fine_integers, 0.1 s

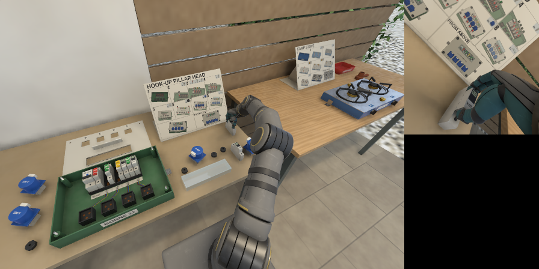R 583 -318 58, 0 0 -100, 100 -3 0, 39, tips 13 12 104, 18 64 105, 3 64 105. Base. Camera 14 123 663, 64 -30 -70, -43 -90 0
58275,-31848,5795,-22535,-21871,-49,3950,1269,1209,10442,1796,6395,10533,304,6442,10541,0,0,0

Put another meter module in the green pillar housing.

58226,-31626,7898,-22531,-21872,-47,2465,1425,3460,9951,1752,4909,10234,321,5563,10340,-1,-8,0
